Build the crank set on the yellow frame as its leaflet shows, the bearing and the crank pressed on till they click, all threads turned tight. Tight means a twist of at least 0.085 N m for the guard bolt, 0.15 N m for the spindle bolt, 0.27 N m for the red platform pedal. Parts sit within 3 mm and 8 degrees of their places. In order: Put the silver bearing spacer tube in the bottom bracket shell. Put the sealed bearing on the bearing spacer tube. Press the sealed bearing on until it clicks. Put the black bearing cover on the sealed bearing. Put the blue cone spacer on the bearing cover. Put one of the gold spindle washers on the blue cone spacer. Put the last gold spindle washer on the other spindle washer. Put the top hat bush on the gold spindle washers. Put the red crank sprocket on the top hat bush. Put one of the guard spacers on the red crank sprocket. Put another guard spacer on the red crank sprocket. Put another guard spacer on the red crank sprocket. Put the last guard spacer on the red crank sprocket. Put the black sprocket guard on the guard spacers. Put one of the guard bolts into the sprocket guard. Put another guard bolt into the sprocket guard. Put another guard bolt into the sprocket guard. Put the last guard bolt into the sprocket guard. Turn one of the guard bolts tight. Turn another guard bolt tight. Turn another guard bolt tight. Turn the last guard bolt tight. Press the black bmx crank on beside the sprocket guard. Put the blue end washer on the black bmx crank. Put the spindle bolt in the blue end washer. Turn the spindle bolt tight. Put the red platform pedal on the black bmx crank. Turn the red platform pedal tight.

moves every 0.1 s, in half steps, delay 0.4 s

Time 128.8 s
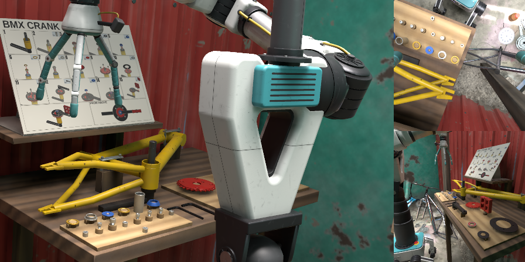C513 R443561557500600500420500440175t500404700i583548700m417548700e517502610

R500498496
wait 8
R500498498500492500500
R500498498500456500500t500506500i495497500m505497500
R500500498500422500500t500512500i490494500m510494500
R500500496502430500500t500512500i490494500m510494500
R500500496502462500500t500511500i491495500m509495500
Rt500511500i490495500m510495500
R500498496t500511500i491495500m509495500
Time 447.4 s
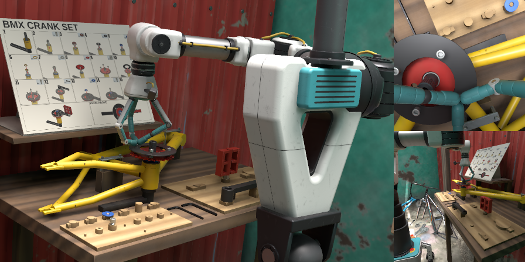C513 R470602621500600500405500530002t500494666i506505667m492503667e561532636

R500500496500622500500e502496500
R500500498500584500500
R500498498500542500500t500508496i489490492
hold
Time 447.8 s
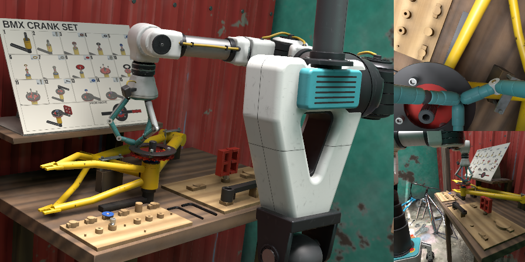C513 R470602621500600500446499584002t500494666i506505667m492503667e561532637

hold
Rm515496492
Rt500506496i492492494m511497494
Rt500502499i497497498m504499498
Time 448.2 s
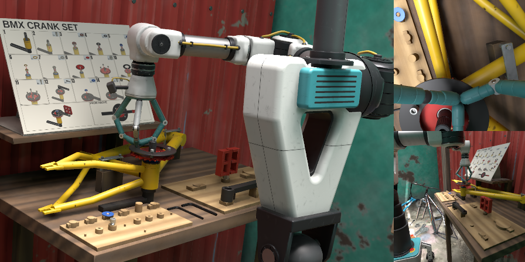C513 R470602621500600500500500600002t500494666i506505667m492503667e561531636

R500500496500490502500t500499500i501500500m499500500
R500500496500452500500i501501500m499501500
R502500496500410500500t500498500i502501500m498501500
R500498498502384500500t500497500i502502500m497502500
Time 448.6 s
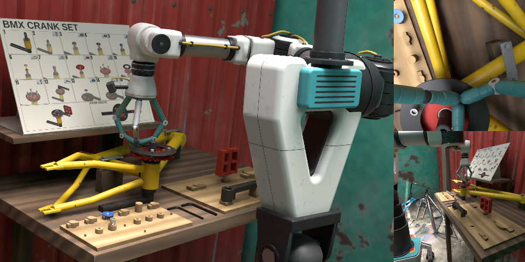C513 R470602621500600500501500600002t500494666i506505667m492503667e561531636

R500498498502374500500t500496500i502501500e506502502
R500498498500372500500
R500498496500370500500t500498501i502500500
R500496498500372500500m500501500
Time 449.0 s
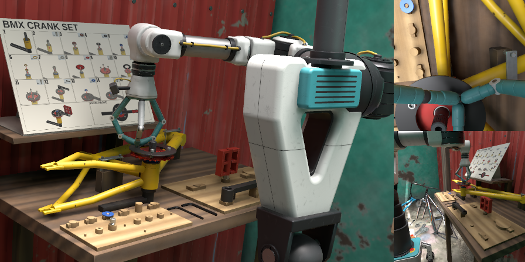C513 R470602620500600500466500594006t500492666i508505667m490504667e561532637

R500496498502372500500t500499501e500500500
R498496498502372500500t500499501
R498498496502370500500
R500500496502370498500
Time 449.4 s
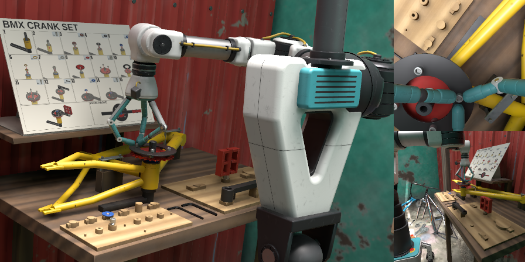C513 R471602621499600500409499541011t500489666i510506667m489505667e562533637

R500500496502370498500e500502500
R498498496500372500500
R498498496500372500500
R500498498500372500500e500502500
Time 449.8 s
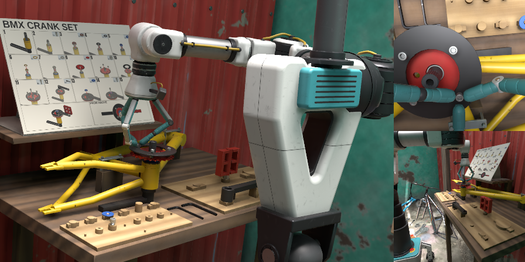C513 R470602621499600500404499472012t500488667i511506667m489506667e561533637

R500498498502378500500
R500496498502416500500
R500498496502458500500
hold
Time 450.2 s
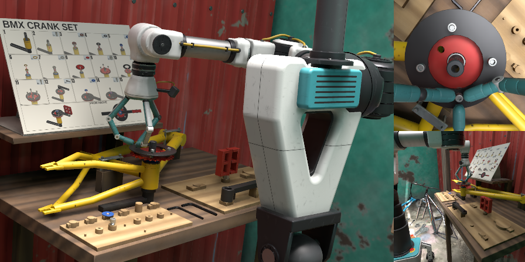C513 R470602620499600500463500407012t500488667i511506667m489506667e561533637

hold
hold
R500498498500502500500t500502500i498499500m502499500
R500498498500504500500t500505500i496498500m504498500
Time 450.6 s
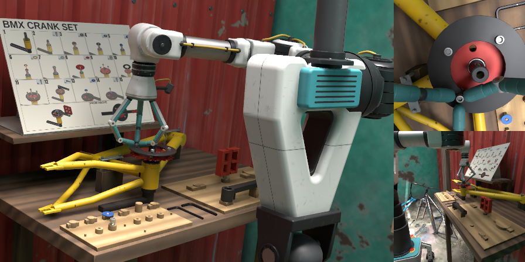C513 R470602621499600500509500400012t500488667i511506667m489506667e561533637

Ri496498500m504498500
R500498498500512500500t500505500i496498500m504498500
R500498496500548500500t500499500i501500500m501500500
R500498498500588500500t500503498i496497497m504498497e500498500
R500500498500616500500
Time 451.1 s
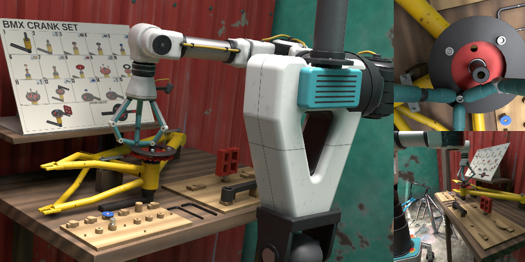C513 R470602621499600500509500400006t500491667i508505667m491504667e561533637

R500498498500626500500i495498497m505497497
R500500496498628500500t500503498i494497497e500498500
R500498498498628500500t500504498m506497496
R500498498500628500500i494496496m507497496
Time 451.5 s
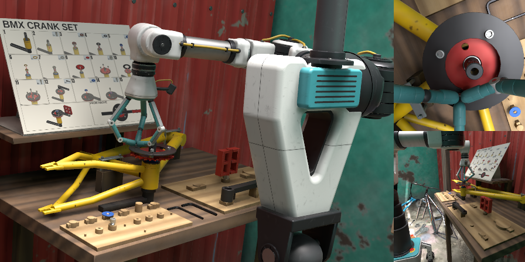C513 R470602621499600501474500404003t500493666i508504667m493504667e561533636

R502498498500628500500t500505498i493495496m508496496
R500500496500628500500t500506497i492495495m509496495e500498500
R500500496500628500500
R500498496500628500500t500506496i491493494m511495494
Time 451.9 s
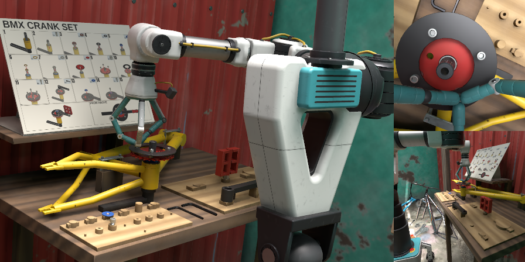C513 R470602621500600500412500452002t500494666i507504667m492504667e561533636

R502498496500630500500e504498502
R502498496500630500500t500508496i490493493m512494493
R500500496500628500500t500508495i489492492m513494492
R500500496500628500500e502498500
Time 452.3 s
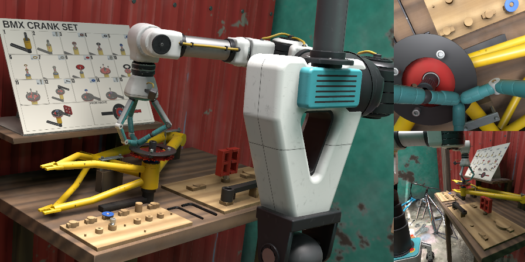C513 R470602621500600500402500520002t500494666i507505667m492504667e561532636

R500498498500620502500
R500498498500584500500
R500498498500542500500
Rt500507496i491493494m511496494
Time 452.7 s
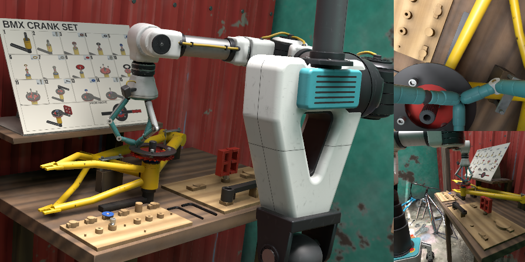C513 R470602620500600500455500589002t500494666i507505667m492504667e561532636

Rt500505497i493494495m510497495
hold
hold
R500498496500498500500t500503498i496496497m506498497
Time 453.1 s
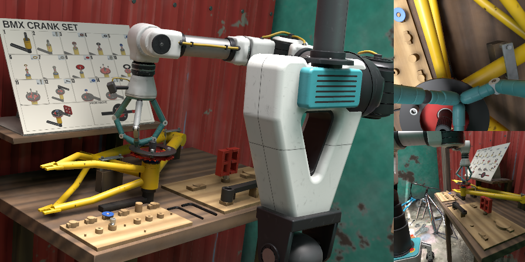C513 R470602620500600500501500600002t500494666i507504667m492504667e561531636

R500498496500490500500t500501500i499499500m501500500
R500498496500452500500t500499500i501500500m499500500
R500498498502412500500t500498500i501501500m498501500e504502502
R500500498502384500500t500497500i502501500
R500498498500374500500t500497500i503502500m497502500
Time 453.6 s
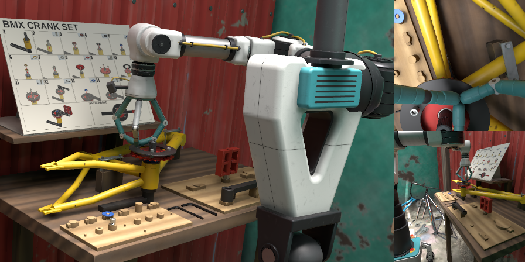C513 R470602620500600500500500600002t500494666i507504667m492504667e561531636

R500498498500372500500t500497500m498501500e500502500
R500496498500370500500m499501500
R500496498500370500500t500498501
R500496496500370500500
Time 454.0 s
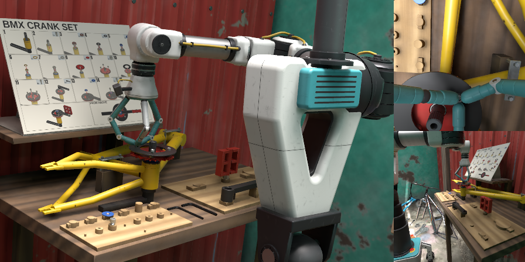C513 R471602621500600500449500586007t500491666i509505667m491505667e561532636

R500498498500372500500t500499501e500502500
R500498496500372500500
R498498496502372500500
R498502496502370500500
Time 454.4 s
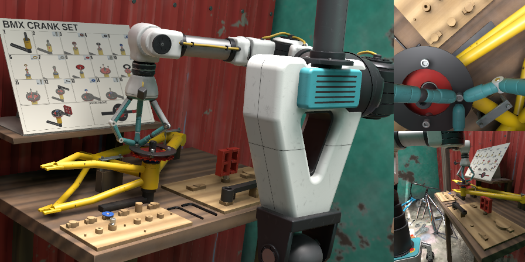C513 R471602621500600500402500522011t500488666i510506667m489506667e561532637

R498500498502370500500e500502500
R500498498500372500500
R500496496500372500500
R500498496500378500500
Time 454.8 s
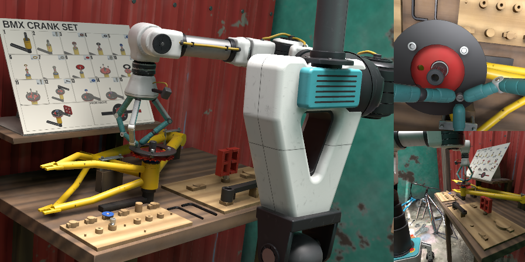C513 R470602620500600500417500445012t500488667i510506667m489506667e561533636

R500498498502416500500
R500498498502458500500
hold
hold
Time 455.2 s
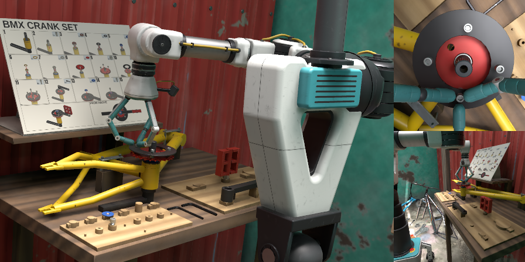C513 R470602620500600500473500404012t500488667i510506667m489506667e561533636

hold
R500498496500502500500t500502500i498498500m502499500e500494500
R500498496500504500500t500504500i496497500m504498500
R500496498500504500500t500504500
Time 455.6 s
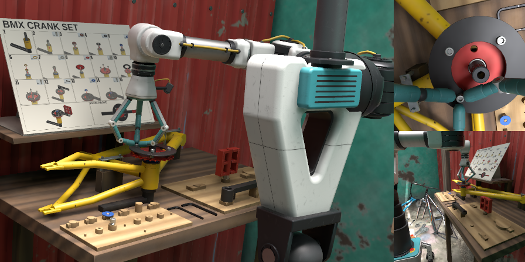C513 R470602621500600500510500401012t500488667i510506667m489506667e561534636

R500498498500512500500t500504500i499500500m504498500
R500498498500548500500t500501500i501501500m500500501
R500500498500588500500t500502498i495497497m504498497
R500500498500616500500t500502498m505497497e498500500
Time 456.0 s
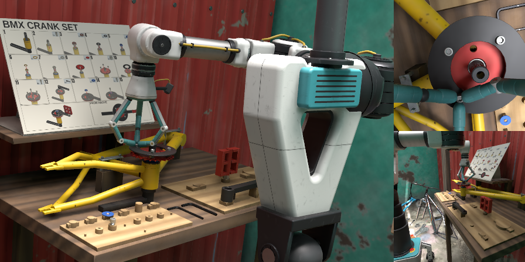C513 R470602620500600500508500400005t500491667i508504667m492504667e561533636

R500500498500626500500t500503498
R500498498500628500500i494497497m506497497
R500498498500628500500t500504498m507497496e500498500
R502498496500628500500i493496496m508496496
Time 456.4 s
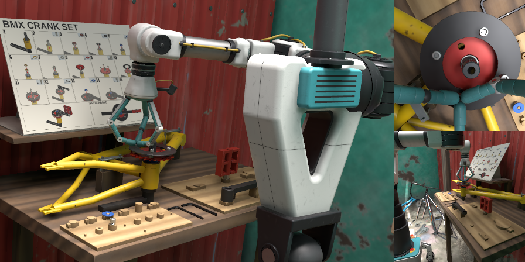C513 R470602620500600500474500404003t500493666i508504667m493504667e561533636

R502500496500628500500
R502500496500628500500t500505497i492494495m509496495e500498500
R502500498500630500500t500506497i491494495m510496495
R500500498500630500500i491493494m511495494
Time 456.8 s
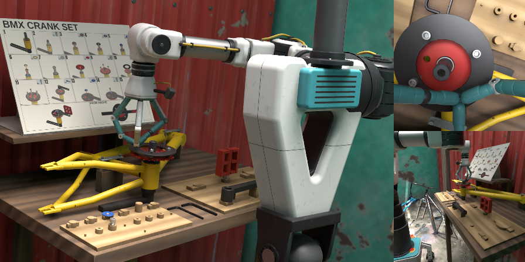C513 R470602621500600501408500461002t500493666i507504667m493504667e561532636

R502500496500628500500t500507496i490493493m512495493e506498502
R502500496500628500500
R502500496500628500500t500508495i489492492m513494492
R500500496500628502500
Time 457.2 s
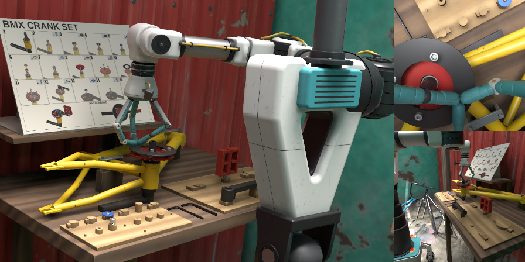C513 R470602621500600500408500540002t500494666i507504667m493504667e561532636

R500500496500622502500e506496502
R500498498502584500500
R500498498502542500500
hold
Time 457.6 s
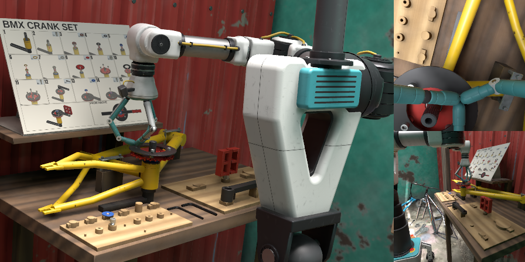C513 R470602620501600500455500590002t500494666i507505667m493504667e561532636

hold
Rt500505498i492493495m510497495
hold
Rt500503498i495496497m506498497
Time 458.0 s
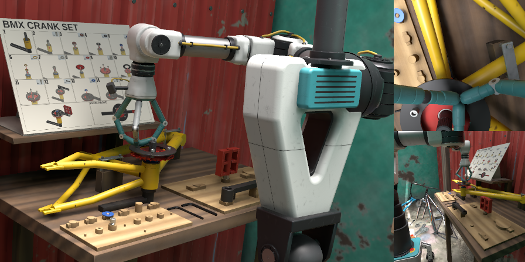C513 R470602620500600500502500600002t500494666i507504667m493504667e561531636

R500498496500498500500t500501500i499499500m501500500
R500498498500480500500t500499500i500501500m499500500
R500498498500440500500t500498500i501501500m498501500
R502500498500400500500t500497500i502501500
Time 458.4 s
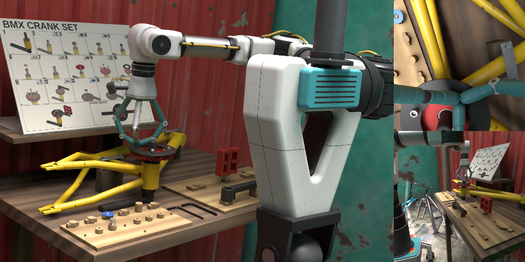C513 R470602620500600500501500600002t500493666i507504667m493504667e561531636

R500498498500378500500t500497500i503501500m498502500
R500498498500372500500e500504500
R500496498500372500500t500499500
R500496496500372500500t500499501m499500500
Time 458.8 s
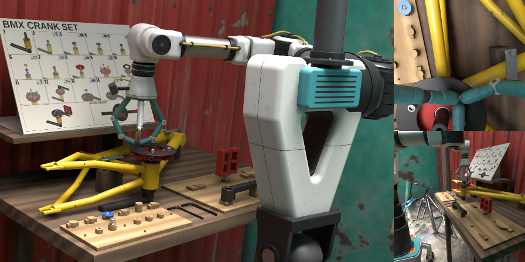C513 R470602620500600500470500595005t500492666i508505667m491504667e561531636

R500494496500372500500t500498501i501500500m499500500
R498496498500370500500t500498501e498500500
R498498498500370500500t500499501m500501500
R498498496500372500500
